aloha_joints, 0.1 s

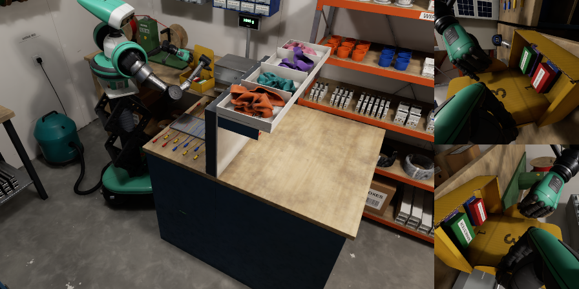R joints 40 29 -27 92 75 -63 -99, 593 -91 1006, 72 21 -66, -28 96 -1, 0, tips 16 28 123, 20 40 122, 4 42 123, -13 46 122, -28 88 109. L joints 26 23 -32 118 16 -67 -41, 536 79 999, 68 29 -67, -38 92 1, 0, tips 16 -27 123, 20 -38 121, 5 -42 123, -12 -45 121, -27 -49 109. Torso joints 318. Base. Camera -411 -1876 1982, 40 66 -63, 86 -51 1
[0.446, 0.404, -0.558, 2.051, 0.278, -1.166, -0.710, 0.00, 0.016, -0.027, 0.123, 0.020, -0.038, 0.121, 0.005, -0.042, 0.123, -0.012, -0.045, 0.121, -0.027, -0.049, 0.109, 0.695, 0.509, -0.479, 1.602, 1.305, -1.104, -1.722, 0.00, 0.016, 0.028, 0.123, 0.020, 0.040, 0.122, 0.004, 0.042, 0.123, -0.013, 0.046, 0.122, -0.028, 0.088, 0.109, 0.318, 0.000, 0.000, 0.000]

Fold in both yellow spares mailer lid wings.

[0.435, 0.386, -0.590, 2.050, 0.208, -1.140, -0.697, 0.00, 0.020, -0.060, 0.110, 0.018, -0.024, 0.112, 0.006, -0.035, 0.118, -0.011, -0.043, 0.120, -0.027, -0.049, 0.109, 0.616, 0.526, -0.465, 1.677, 1.281, -1.025, -1.745, 0.00, 0.020, 0.060, 0.109, 0.018, 0.024, 0.112, 0.005, 0.035, 0.118, -0.013, 0.047, 0.122, -0.028, 0.086, 0.109, 0.318, 0.000, 0.000, 0.000]
